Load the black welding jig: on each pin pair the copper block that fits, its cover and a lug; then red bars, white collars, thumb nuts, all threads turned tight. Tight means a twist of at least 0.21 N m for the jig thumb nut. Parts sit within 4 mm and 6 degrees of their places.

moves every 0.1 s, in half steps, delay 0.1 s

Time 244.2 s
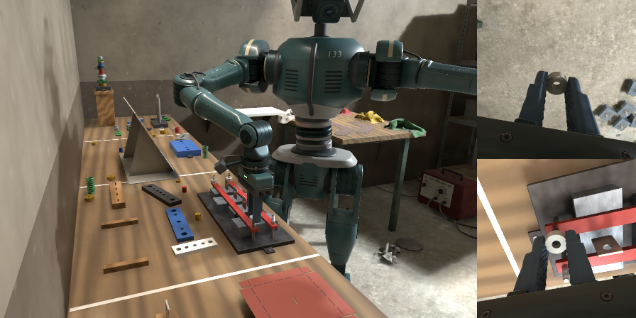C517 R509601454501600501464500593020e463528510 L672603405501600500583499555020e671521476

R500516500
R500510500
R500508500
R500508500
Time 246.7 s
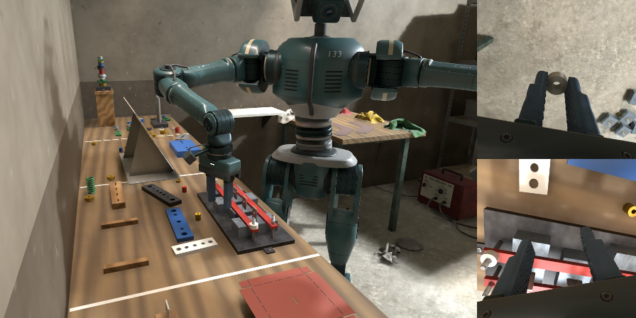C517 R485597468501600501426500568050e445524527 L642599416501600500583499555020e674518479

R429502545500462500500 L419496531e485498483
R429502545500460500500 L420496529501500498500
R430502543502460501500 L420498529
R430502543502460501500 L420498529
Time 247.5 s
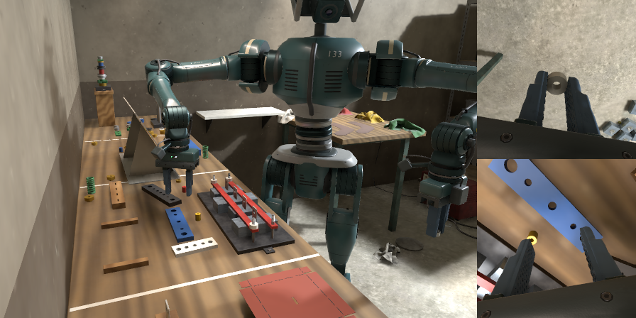C517 R454597487501600500401501514050e433521556 L605598429502600500583499555020e663518468

R429502545502460501500e492488550 L421498528
R430502543502460501500e494488551 L421498528
R429504545503460499500 L420500529
R429504545500460500500 L420500529
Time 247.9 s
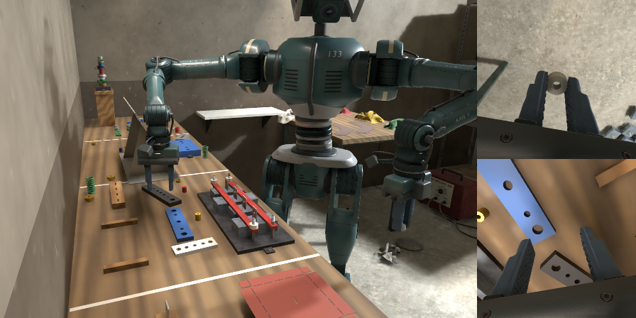C517 R439598496501600501401501486050e431519566 L588598435501600500583499555020e653517462

R429504545500460500500 L420500529
R430504546500460500500 L421500528
R430504543500460500500 L421498528
R430504543502460501500 L421500528
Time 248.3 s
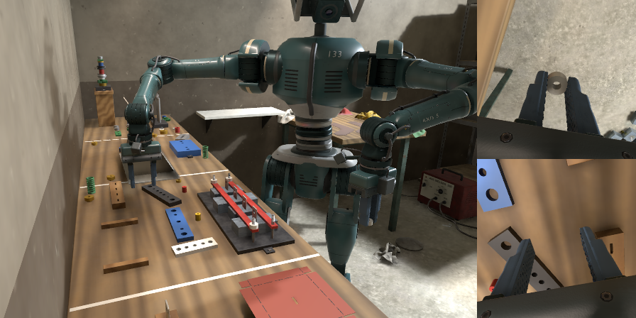C517 R425599505501600500409501458050e431518575 L571598441501600500583499555020e641519457

R430504543503460499500 L420500529
R430506546501460498500 L418500528
R430506546500460500500 L418500528498500499500
R430506546500460500500 L421502528e420502492
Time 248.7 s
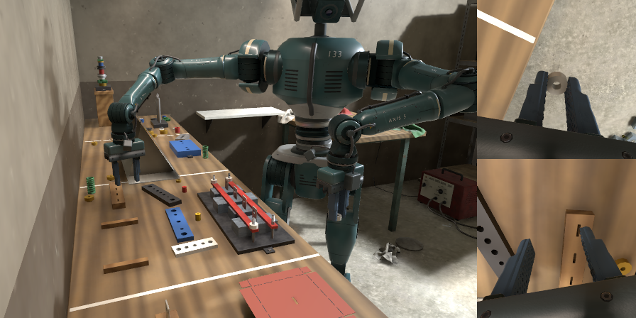C517 R412600513501600501422501437050e432518579 L556598446501600500583499555020e630521454

R430506543500460500500 L421502528
R430508543502462501500 L421502528
R432508544502460501500 L420504529
R432510544501460498500 L423504527
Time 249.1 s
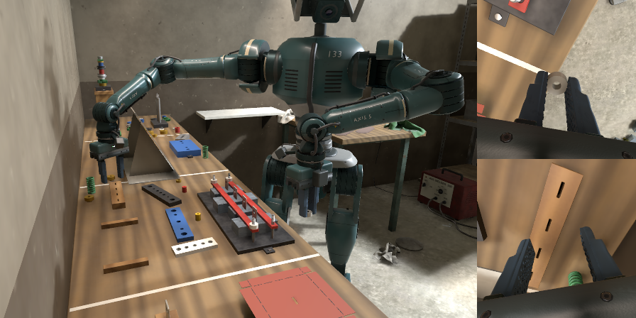C517 R395602523500600501446501416050e432519582 L537599452502600500583499555020e609523453

R432512544501460498500 L430506524
R444522536500466500500 L442508520
R466536523500478500500 L453510518
R485536509 L469508511e469502508
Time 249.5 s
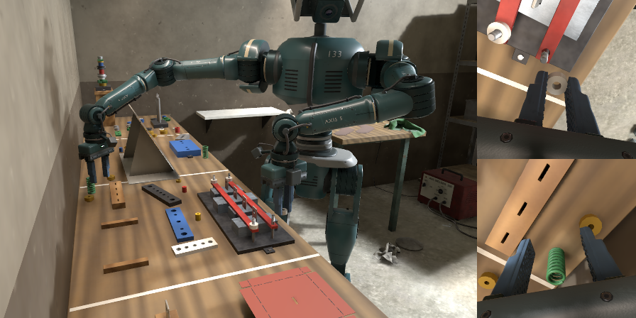C517 R384605530501600500465501406050e432520580 L526600457502600500583499556020e599525455

R493520503 L485504505
hold
hold
hold
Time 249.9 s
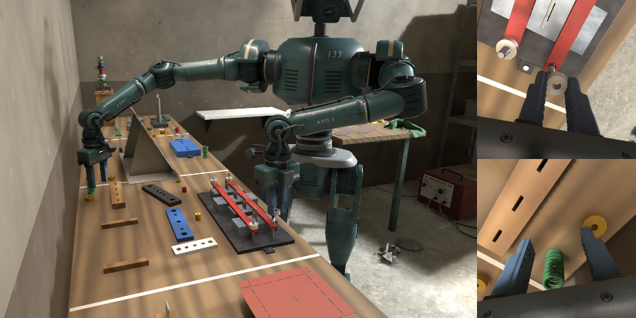C517 R383609531501600500467501406050e432522577 L523601458501600500583499556020e595525456

hold
L492494497501500503500
L488490497
L489492498
hold
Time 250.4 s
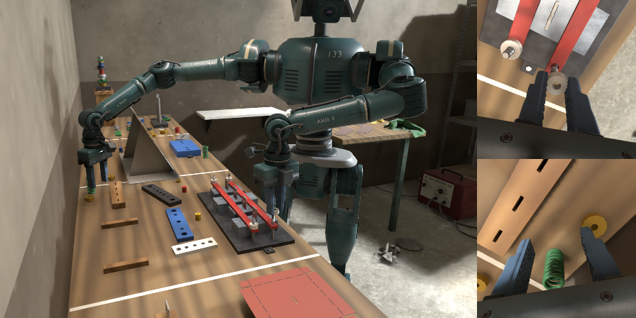C517 R383609531501600500467501406050e432522577 L521599457500600500583500556020e594525456

hold
hold
R500500500500498500540
R500502500500498500540
R500502500500500500540
